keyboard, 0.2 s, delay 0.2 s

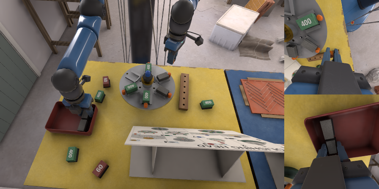R -236 616 309, 0 100 0, -100 0 9, 36. L 141 518 532, 0 100 0, 56 0 83, 14. Base. Camera 645, 1 84 55, 100 -1 0

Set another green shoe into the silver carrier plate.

R> d5 r19 w9 e1 L> x14
